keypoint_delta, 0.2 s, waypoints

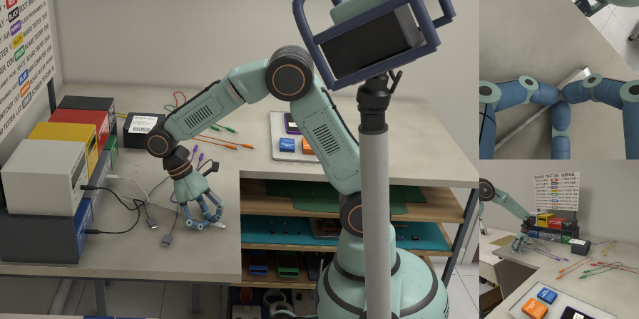R -22 829 1084, 50 85 -17, 12 -26 -96, 7, tips 0 -10 132, 11 6 132, -9 7 132. Base. Camera 1683, 3 51 86, 100 -6 0

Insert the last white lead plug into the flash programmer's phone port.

R501506499503498494501501507t500503500i500501500m503497500
